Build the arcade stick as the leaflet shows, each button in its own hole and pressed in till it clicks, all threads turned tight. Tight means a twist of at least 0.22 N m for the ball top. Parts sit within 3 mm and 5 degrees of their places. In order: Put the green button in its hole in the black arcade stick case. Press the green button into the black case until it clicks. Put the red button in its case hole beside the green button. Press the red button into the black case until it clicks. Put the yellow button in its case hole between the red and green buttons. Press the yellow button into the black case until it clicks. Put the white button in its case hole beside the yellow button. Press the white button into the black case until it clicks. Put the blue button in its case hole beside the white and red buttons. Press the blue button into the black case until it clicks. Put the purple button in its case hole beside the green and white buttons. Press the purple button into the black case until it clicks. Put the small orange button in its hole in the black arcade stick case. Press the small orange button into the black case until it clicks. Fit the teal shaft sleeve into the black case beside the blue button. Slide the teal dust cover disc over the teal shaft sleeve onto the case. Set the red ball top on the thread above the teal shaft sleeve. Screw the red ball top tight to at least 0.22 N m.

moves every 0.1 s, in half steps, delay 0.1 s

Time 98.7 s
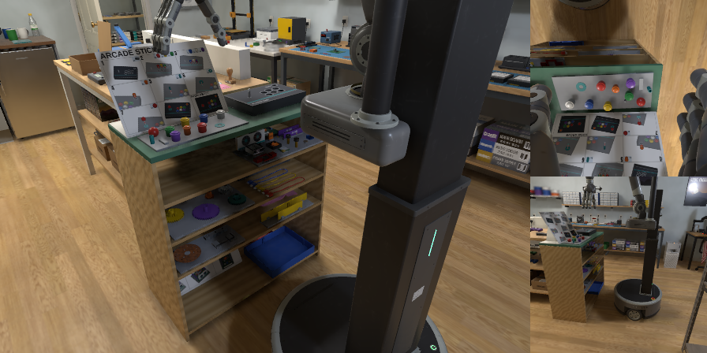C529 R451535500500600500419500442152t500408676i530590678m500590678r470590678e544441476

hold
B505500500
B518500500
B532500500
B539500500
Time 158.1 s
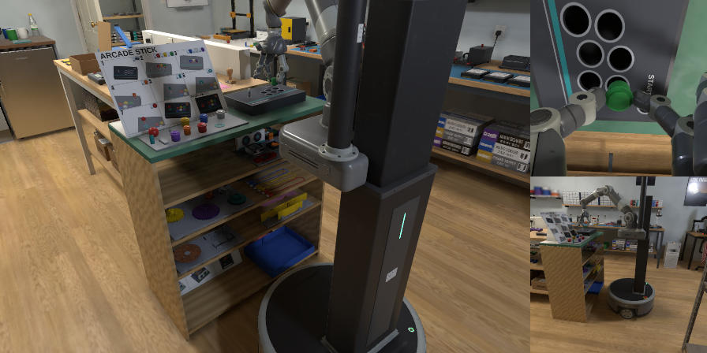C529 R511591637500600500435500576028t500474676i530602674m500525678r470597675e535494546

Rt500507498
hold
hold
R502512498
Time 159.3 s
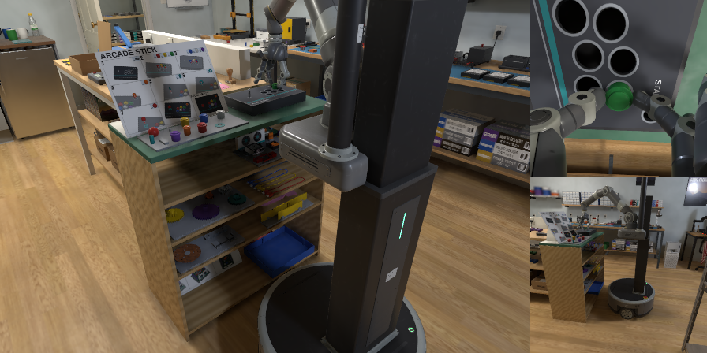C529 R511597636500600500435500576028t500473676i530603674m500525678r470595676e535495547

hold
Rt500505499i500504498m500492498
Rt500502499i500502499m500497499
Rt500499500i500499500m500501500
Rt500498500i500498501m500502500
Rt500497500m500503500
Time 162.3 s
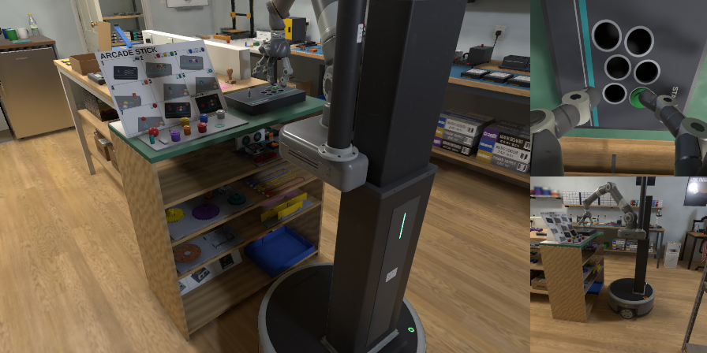C529 R512591625500600500435500576045t500466676i530624657m500535680r470624657e538485537

R437486418500494500500
R439490416
R439490416498496500500
R439494414498494500500
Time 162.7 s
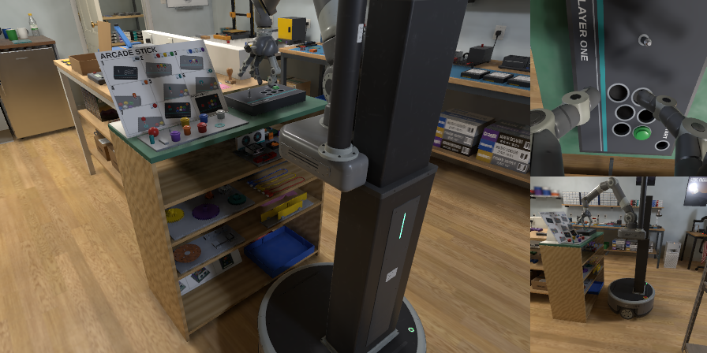C529 R498588607500600501433499574042t500466676i530624657m500532678r470624657e535477524

R439496414498494500500
R439498416498494500500
R437500416
R437502416500496500500
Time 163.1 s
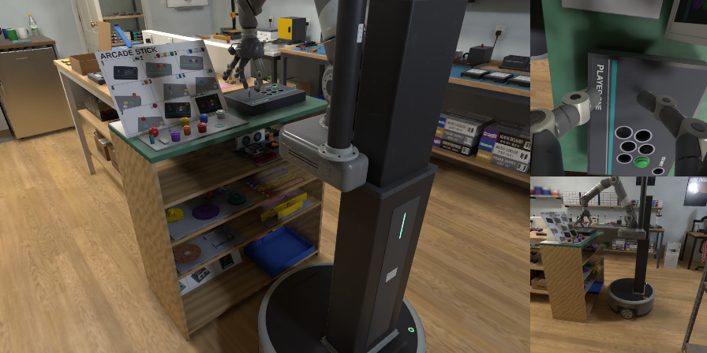C529 R482587585500600500429500571042t500466676i530624657m500532678r470624657e533472513

R439504416500494500500
R439506416498494500500
R439508416498494500500
R439510416498494500500
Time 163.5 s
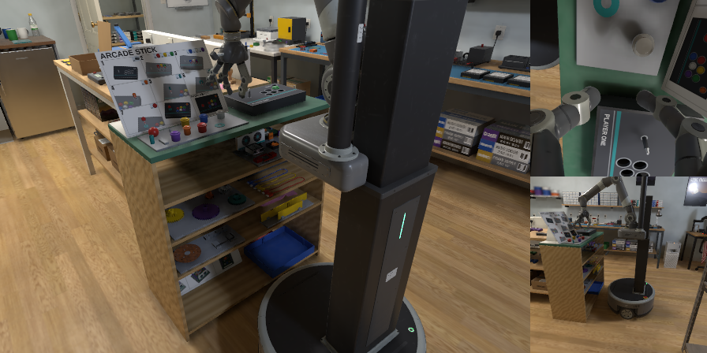C529 R470587569500600501427500568042t500466676i530624657m500532678r470624657e531471507

R439512416500494500500
R439516418
R441520418500496502500
R445524424498496502500
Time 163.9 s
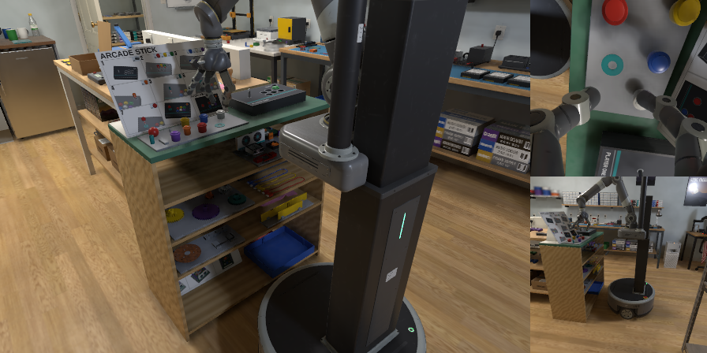C529 R456590551501600501425500566042t500466676i530624657m500532678r470624657e526471503

R452524435
R463524452500498500500
R476520466
R489512483
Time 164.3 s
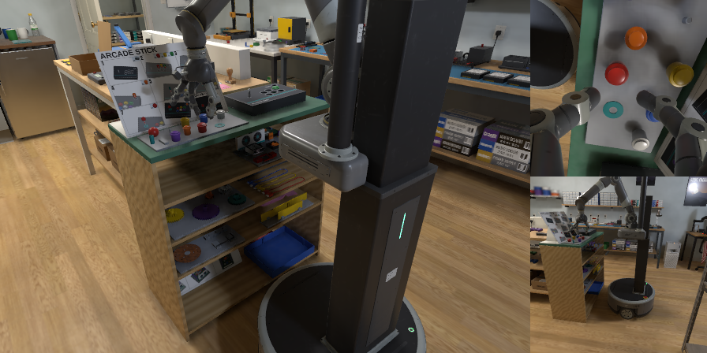C529 R446596536501600500423500564042t500466676i530624657m500532678r470624657e520472502

hold
hold
R500498500
hold
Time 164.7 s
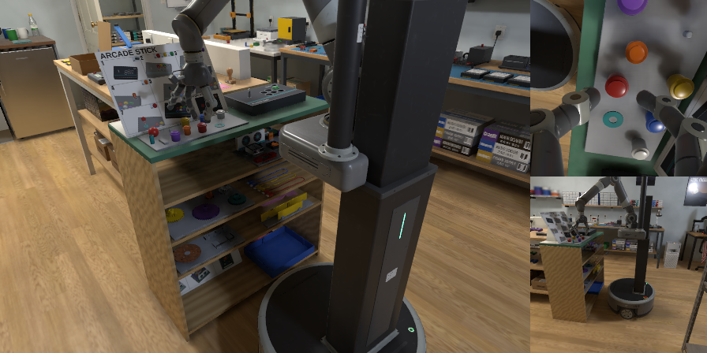C529 R444597534500600500423500564042t500466676i530624657m500532678r470624657e519473502

R500500500
R502510500
R502528498
R502536498
R502532500
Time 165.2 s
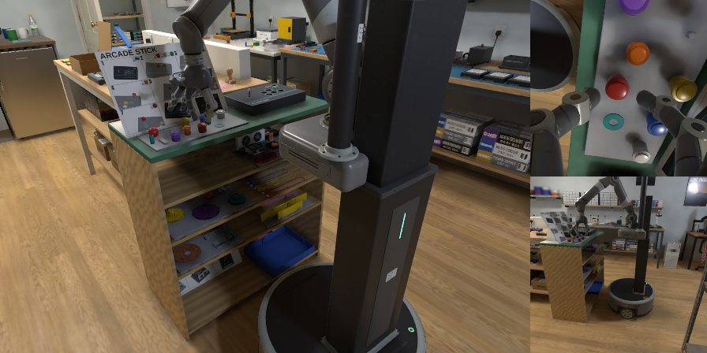C529 R444600534500600500423500564042t500466676i530625657m500532678r470624657e518474502

R502520500
hold
hold
hold
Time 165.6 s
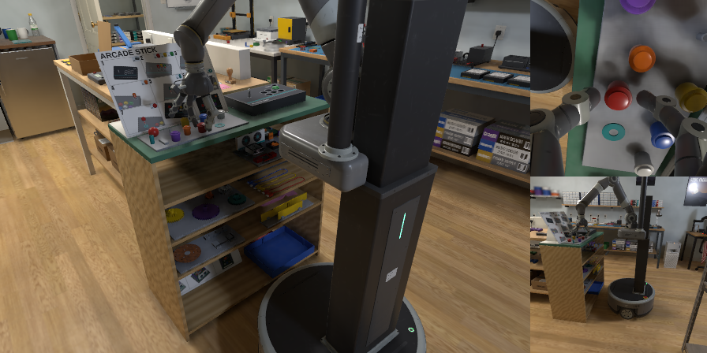C529 R445605534500600500423500564042t500466676i530625657m500532678r470624657e516475504

Rt500505500m500494500
hold
Rt500505500m500494500
Rt500505500m500496500
Rt500505499i500498502m500491498r500499502
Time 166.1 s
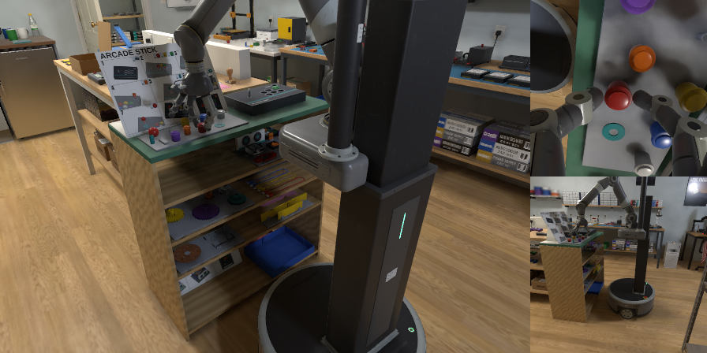C529 R445605534500600500423500564033t500470676i530625657m500527678r470624657e516475504

Rt500511497i500493506m500482494r500494505
R502490502t500513496m500479492r500493506
R504472506t500510496i500492506m500484494r500490508
R511452519t500509497i500492506m500487496r500493505
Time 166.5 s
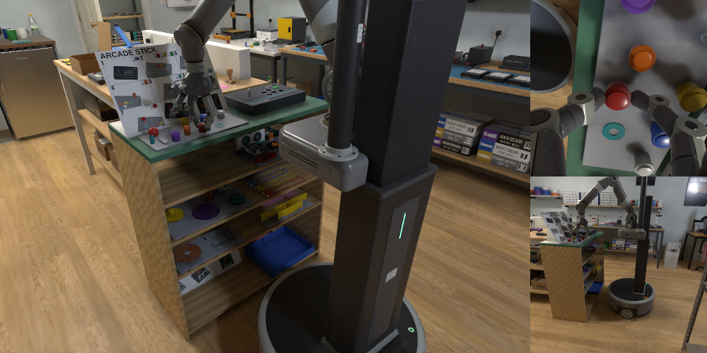C529 R445604534500600500423500564028t500472676i530620661m500523678r470617663e517475503

R522438537500498500500t500508498i500492506m500489497r500495503
R534436558500494500500t500507498i500492505m500490497r500498501
R543440573498494500500i500492505r500501499
R549450581498494500500t500506499i500492505m500491497
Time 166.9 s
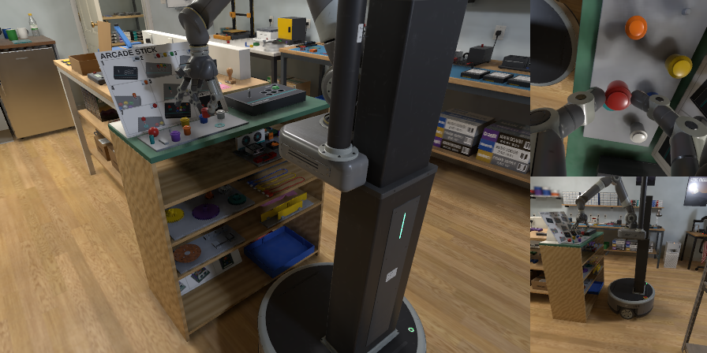C529 R449592542500600501422499562028t500472675i530611668m500524678r470605672e524471502

R551462587500492498500i500492505
R552470589500492498500i500492505
R552478589500492498500t500505499i500495503m500492498r500506496
R554482592500492500500i500498501m500493498r500507495
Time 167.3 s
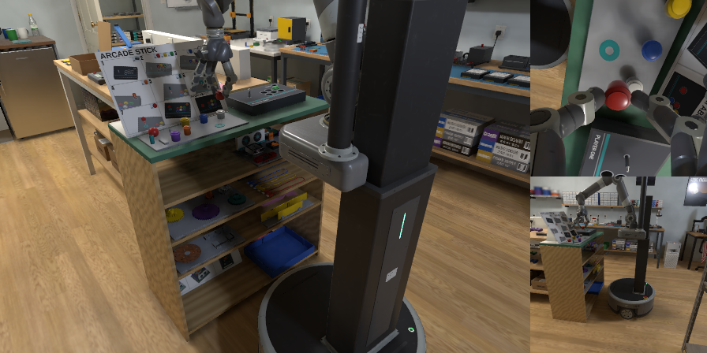C529 R461582560500600500418500557028t500472676i530601674m500524678r470603673e530470505

R554488592500492500500t500504499i500502498m500495499r500508494
R556494592500490500500i500505497r500509494
R556500594500490498500t500503499i500508495m500496499r500511493
R556504594502492498500i500509495r500511492
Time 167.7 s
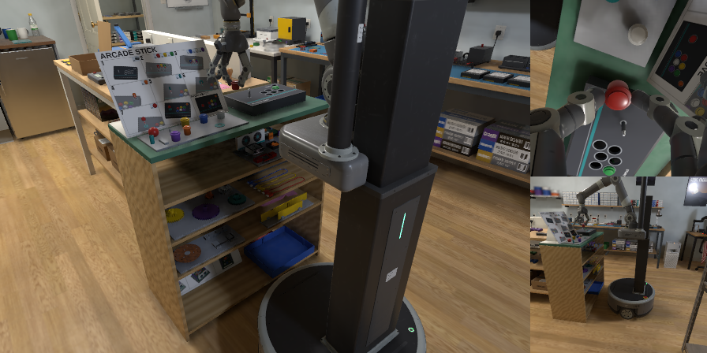C529 R473579581500600499414500551029t500472676i530601674m500524679r470605672e532472512

R554508592502492500500t500502500i500509494m500497499r500509493
R554514592502492500500i500509495r500506495
R554520592500494500500i500507495r500502498
R551528585500494500500t500502499i500505496m500497499
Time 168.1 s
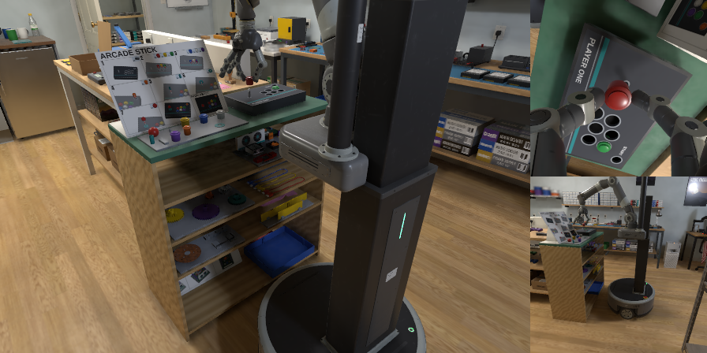C529 R486581601500600500411500546030t500472676i530612667m500525679r470616664e533477522

R547534577502494500500i500505495m500498499r500501499
R538534561i500508494
R525532544m500497499r500502498
R514522525t500504499i500506495m500493498r500500501
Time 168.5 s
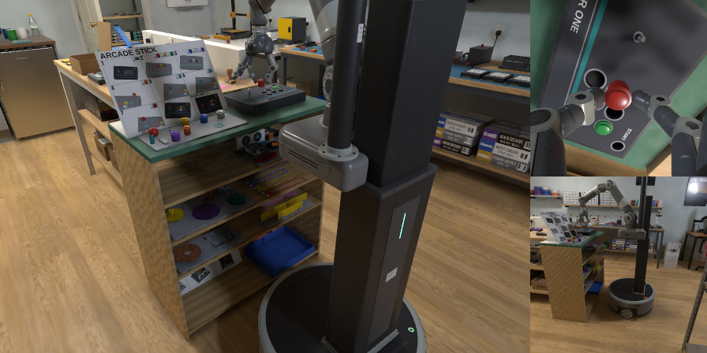C529 R496588618500600499409500542030t500472676i530614666m500525678r470617663e534484534

R505510510t500506498i500500499m500490497r500494505
Ri500495504m500490497r500492506
Ri500494504r500492506
Ri500496503r500492505
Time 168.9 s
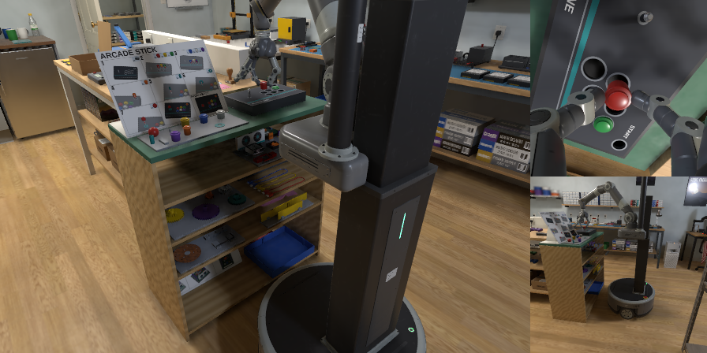C529 R498591622500600500409500542028t500472676i530614666m500524678r470614666e534486537

R500506498r500492505
R500518500i500496503
R500524500i500498501r500494503
R500520500
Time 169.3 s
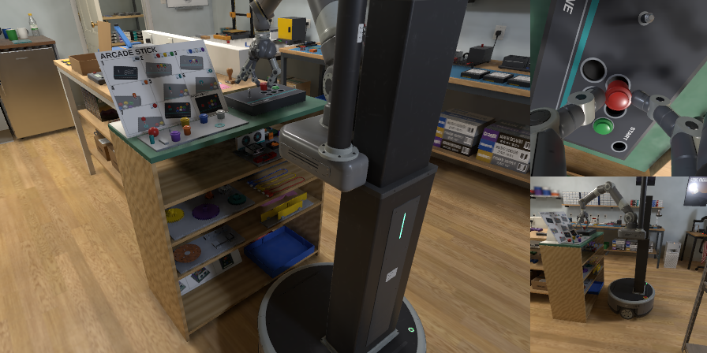C529 R498593621500600500409500542028t500473675i530610669m500524678r470605672e534487537

R500514500r500496502
R500512500r500495502
R500510500
R500504500500498500500
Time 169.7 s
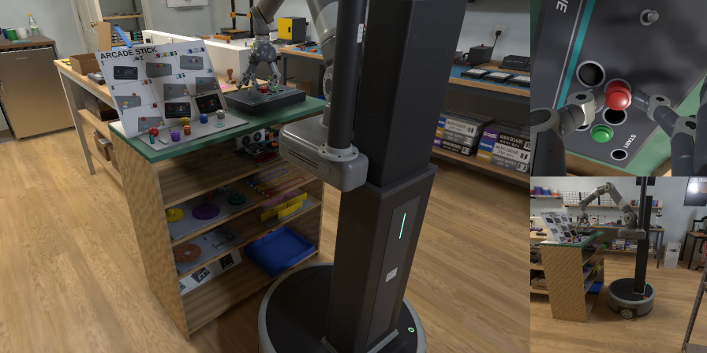C529 R498597622500600500409500542028t500473675i530604673m500524678r470600674e533488539

hold
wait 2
Rt500503500i500502499m500495499
Rt500499500i500501500m500499500
Rt500498500m500502500
